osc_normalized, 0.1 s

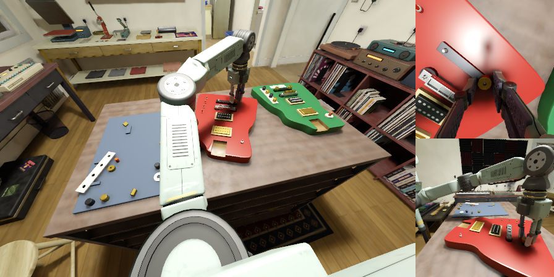R 803 -305 78, 2 -4 -100, 29 -96 4, 30. Base. Head -14 48. Camera 232 -19 465, 65 -16 -74, -24 -97 0

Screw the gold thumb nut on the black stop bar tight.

[-0.001, 0.000, 0.002, -0.002, 0.010, 0.315, 0.50, 0.000, 0.000, 0.000, 0.000, 0.000]
